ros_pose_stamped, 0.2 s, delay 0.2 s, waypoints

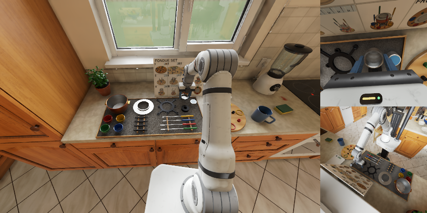R 667 61 67, 0 0 -100, 18 -98 0, 57. Base. Camera 1 161 687, 66 9 -75, 13 -99 0
pose: {position: {x: 0.6675, y: 0.0610, z: 0.0667}, orientation: {x: -0.996, y: -0.090, z: -0.001, w: 0.002}}
gripper: {position: 0.0570}
base: {forward: 0.0000, left: 0.0000, turn_left: 0.000}

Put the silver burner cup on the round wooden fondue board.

pose: {position: {x: 0.6558, y: 0.0221, z: 0.0813}, orientation: {x: -0.996, y: -0.090, z: 0.004, w: 0.000}}
gripper: {position: 0.0477}
base: {forward: -0.0003, left: 0.0000, turn_left: 0.000}
